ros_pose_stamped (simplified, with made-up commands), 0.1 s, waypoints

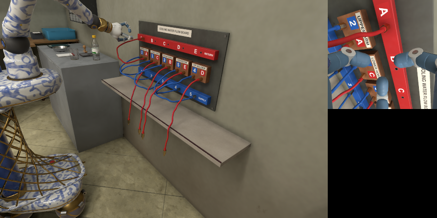R 655 -66 1150, 94 10 -33, 30 -69 66, 36, tips 0 -26 133, 22 13 132, -22 13 132. Base. Camera 15 -1224 1314, 56 69 -46, 79 -61 4
pose: {position: {x: 0.6552, y: -0.0657, z: 1.1504}, orientation: {x: 0.740, y: 0.345, z: 0.545, w: 0.189}}
gripper: {position: 0.0359}
thumb: {thumb_x: 0.0000, thumb_y: -0.0264, thumb_z: 0.1325}
index: {index_x: 0.0220, index_y: 0.0130, index_z: 0.1325}
middle: {middle_x: -0.0225, middle_y: 0.0127, middle_z: 0.1323}
base: {forward: 0.0000, left: 0.0000, turn_left: 0.000}

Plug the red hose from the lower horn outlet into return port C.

pose: {position: {x: 0.6087, y: -0.0929, z: 1.1404}, orientation: {x: 0.721, y: 0.451, z: 0.493, w: 0.183}}
gripper: {position: 0.0362}
thumb: {thumb_x: 0.0000, thumb_y: -0.0267, thumb_z: 0.1325}
index: {index_x: 0.0216, index_y: 0.0129, index_z: 0.1320}
middle: {middle_x: -0.0225, middle_y: 0.0126, middle_z: 0.1323}
base: {forward: 0.0000, left: -0.0002, turn_left: 0.000}
